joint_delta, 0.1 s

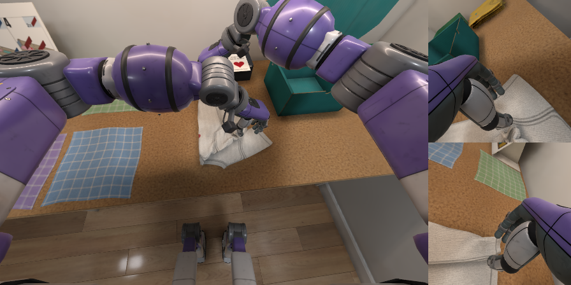R joints 107 20 -77 67 95 -60 -35, 610 14 87, 0 0 -100, 26 96 0, 32, tips 15 24 124, 21 70 125, 4 70 125, -13 71 121. L joints 107 22 -92 111 64 -52 19, 414 -111 60, 1 0 -100, -27 96 -1, 36, tips 15 -22 125, 21 -72 126, 4 -72 126, -12 -72 122. Torso joints 363. Base. Head 0 62. Camera 170 0 443, 47 0 -88, 0 -100 0

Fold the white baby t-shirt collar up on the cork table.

R500500500500500500500501t500500500i500500500m500499500r500500500 L508552496503604529346499t500500500m500500500 B500500500
